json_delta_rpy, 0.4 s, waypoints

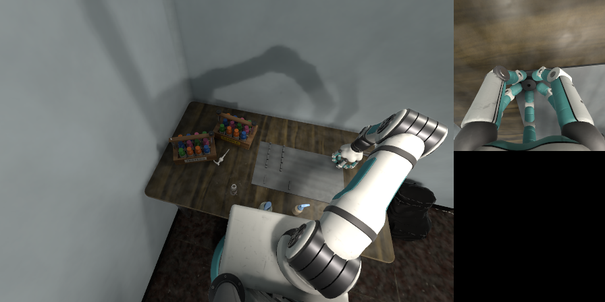R 597 -319 24, 0 0 -100, -44 90 0, 28, tips 0 -22 146, 21 -7 147, 13 17 147, -13 18 147, -21 -7 147. Base. Camera 10 198 923, 51 10 -86, 20 -98 0

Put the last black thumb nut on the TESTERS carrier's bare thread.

{"arm": {"position": {"x": 0.0, "y": 0.0, "z": 0.1}, "grip": 0.05, "thumb": {"thumb_x": 0.0, "thumb_y": 5.4, "thumb_z": 0.6}, "index": {"index_x": -4.6, "index_y": 1.4, "index_z": -0.2}, "middle": {"middle_x": -3.7, "middle_y": -4.9, "middle_z": 0.0}, "ring": {"ring_x": 3.0, "ring_y": -4.0, "ring_z": 0.0}, "little": {"little_x": 4.4, "little_y": 1.4, "little_z": -0.3}}, "base": {"forward": 0.0, "left": -0.1, "turn_left": 0.0}}
